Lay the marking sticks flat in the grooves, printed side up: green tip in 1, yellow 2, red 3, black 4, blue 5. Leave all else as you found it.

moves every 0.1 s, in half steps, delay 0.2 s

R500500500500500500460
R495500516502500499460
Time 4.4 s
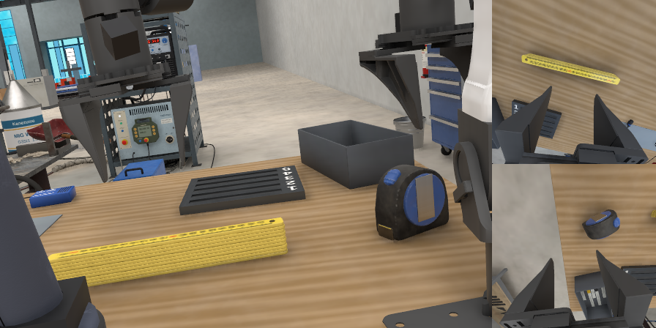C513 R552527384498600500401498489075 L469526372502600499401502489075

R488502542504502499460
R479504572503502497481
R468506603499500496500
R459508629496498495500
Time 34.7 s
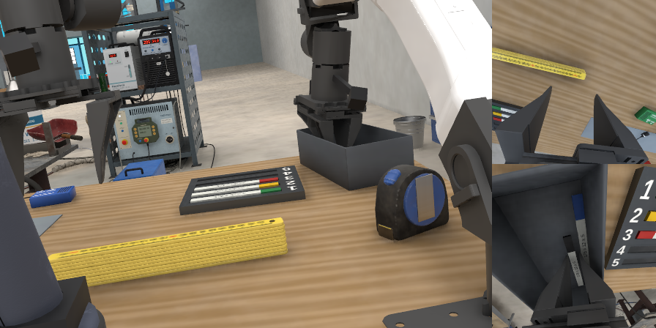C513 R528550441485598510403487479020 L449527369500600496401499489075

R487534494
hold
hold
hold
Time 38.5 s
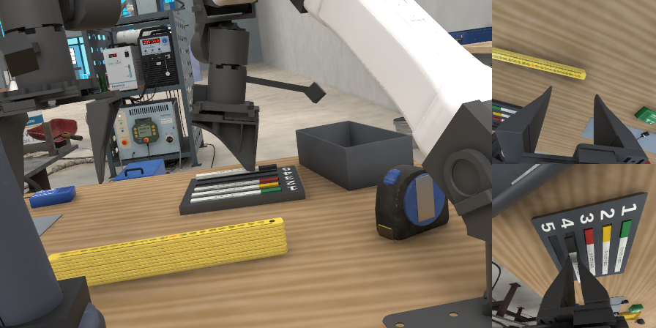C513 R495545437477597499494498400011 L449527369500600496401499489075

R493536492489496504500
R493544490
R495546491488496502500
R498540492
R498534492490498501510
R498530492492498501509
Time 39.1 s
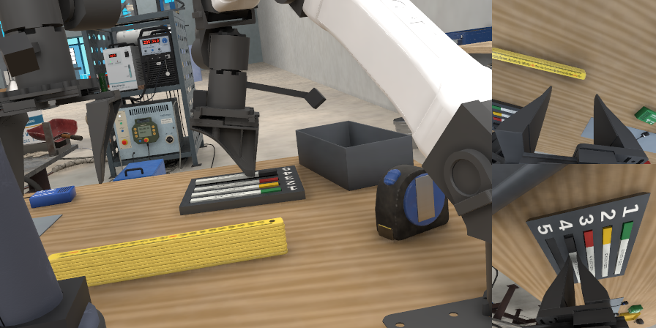C513 R495548436477597497495495400011 L449527369500600496401499489075

hold
hold
hold
hold
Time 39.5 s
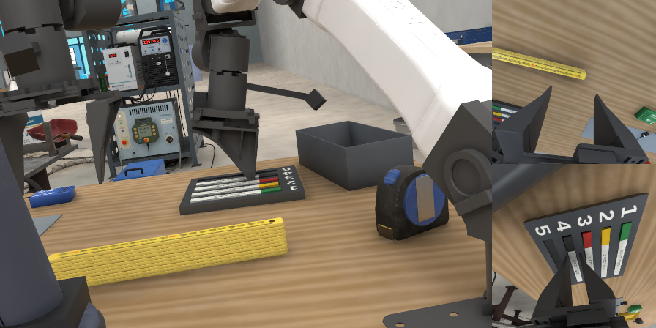C513 R495548436477597496495495400020 L449527369500600496401499489075

R499454496504504507500
R503384497516514516500
R515348508521538527500
R535332523520570538480
R563380541505602542500
R587460554485626545500
R599522559468636546500
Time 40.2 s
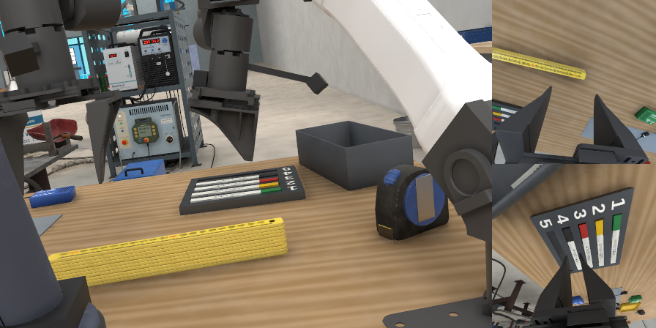C513 R496536436471596504485500401015 L449527369500600496401499489075

R595550560462640546500
R581576556457638543500
R561604552453630538500
R536626539454604525500
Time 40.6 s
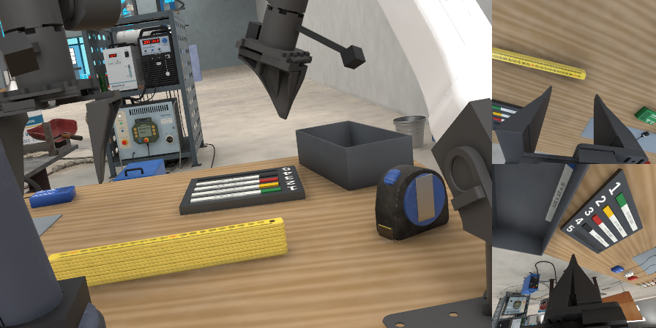C513 R512528445461590521434489425000 L449527369500600496401499489075

R512634524460574513500
R496608514470544505500
R492568513485524500500
R494536514495512497500
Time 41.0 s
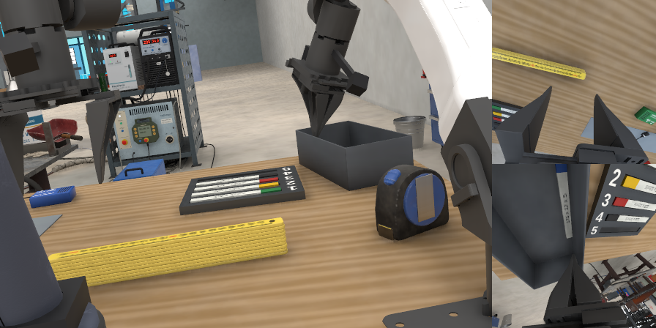C513 R522541451462589524409469471000 L449527369500600496401499489075

hold
hold
hold
hold
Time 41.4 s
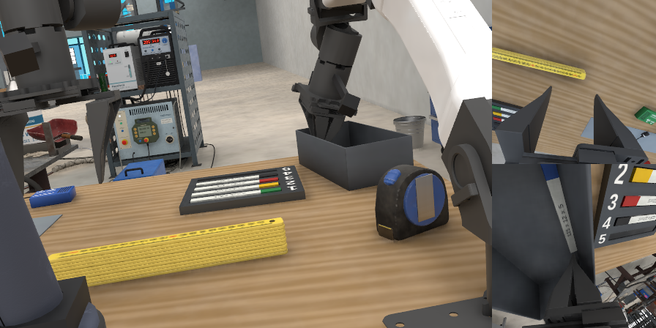C513 R521548450463591520408466482000 L449527369500600496401499489075

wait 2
R510480486498502469520
R523454459493502446500
R523462442488500435500
R517472436485498440500
R508474447488498457500
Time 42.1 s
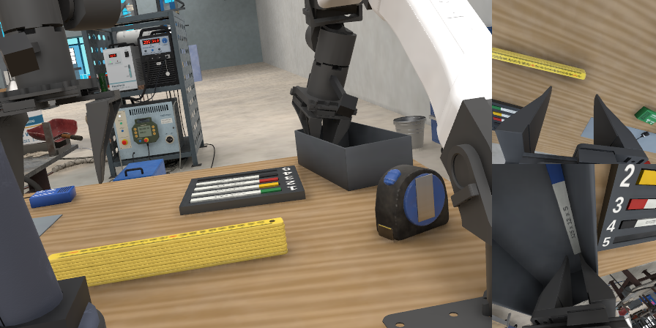C513 R522548449473594519405476482020 L449527369500600496401499489075

R505478465493500477500
R507478475
R507478481499504496500
hold
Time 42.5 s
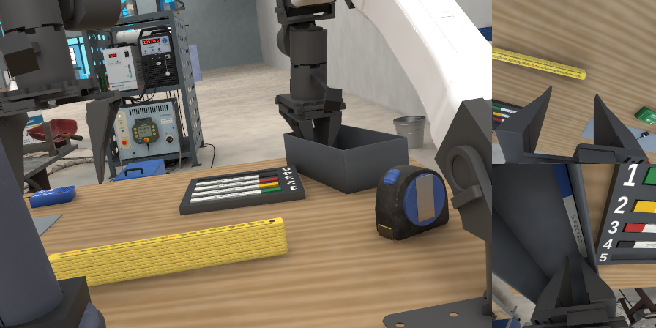C513 R522548443490599513402493480020 L449527369500600496401499489075

R504476486
R503474491501504497500
hold
hold
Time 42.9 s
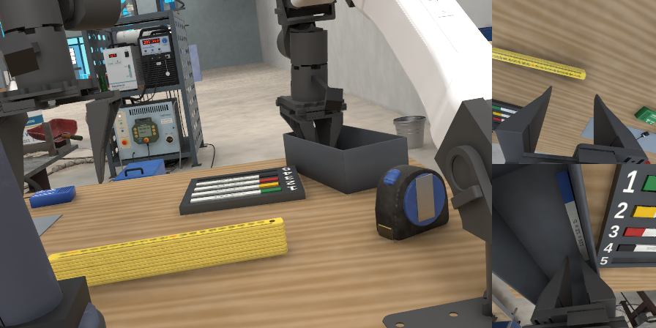C513 R522549442491599512402493480020 L449527369500600496401499489075

R478480517507494529500
R458486539512486557500
R445490551516482570500
R446494561519482567480
R463502554517488547500
R479514538510492526500
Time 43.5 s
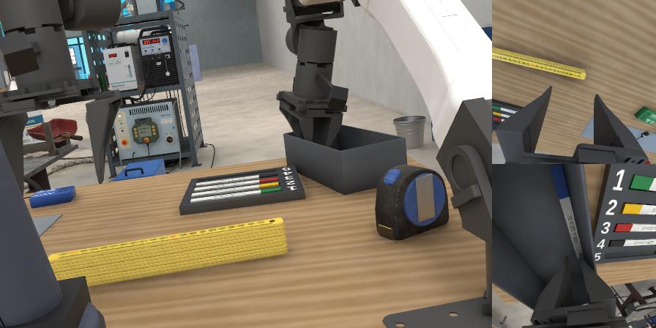C513 R520547444474596512405477478018 L449527369500600496401499489075

R490520520506494511500
hold
hold
hold
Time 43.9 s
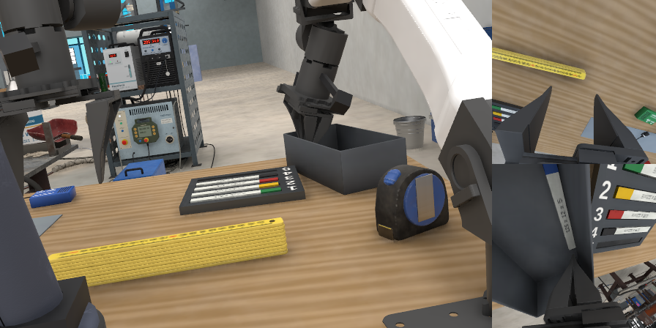C513 R517547447462591515410466474000 L449527369500600496401499489075

hold
R487534504497502505500
R476550497491506505500
R475554495
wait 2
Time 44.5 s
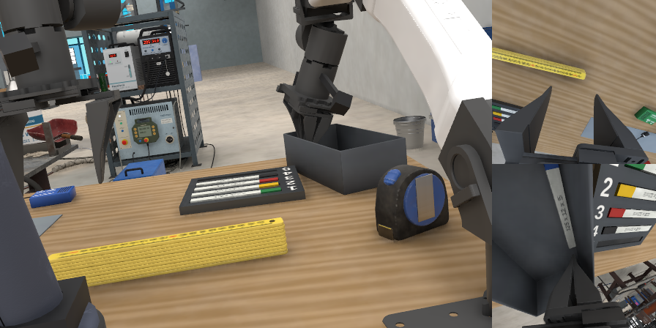C513 R516547448461591516410466473000 L449527369500600496401499489075

hold
R502522466483500505500
R515512443472498505500
R523510440
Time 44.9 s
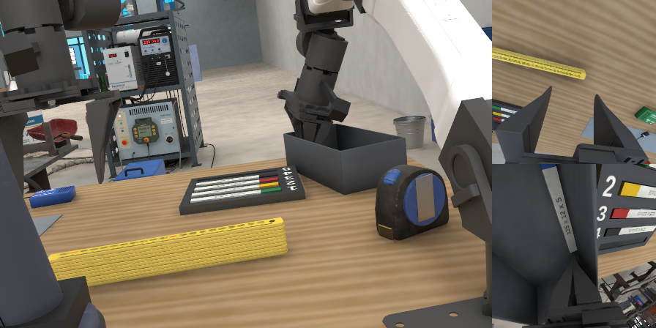C513 R515549448461591515409466476000 L449527369500600496401499489075

R524510444476496504500
R531510461
R536510476489496506500
R544508482
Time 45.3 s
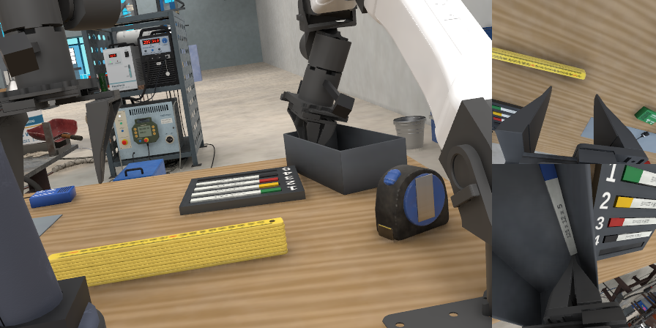C513 R518549444461592510409464478000 L449527369500600496401499489075

R550508484
R548508485
R539504490497498505500
R525478507508502506500
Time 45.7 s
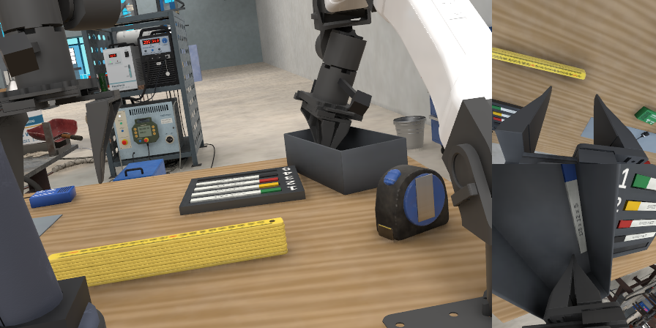C513 R524549443461592509409463479000 L449527369500600496401499489075

R512452517515508501500
R504452486501520477500
R503456449484534450520
R501466430474540439500
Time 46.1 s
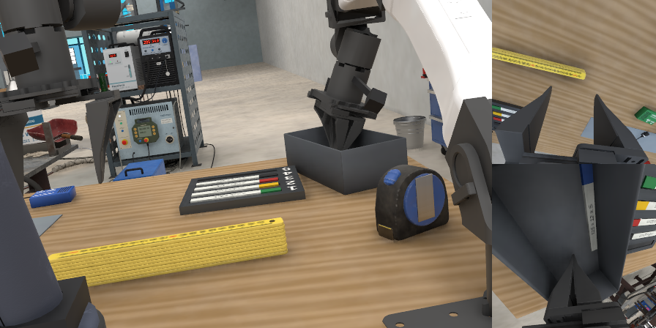C513 R528549443461592509409463480000 L449527369500600496401499489075

R495478424471540442500
R496490436
R506496452481524474500
R511490469
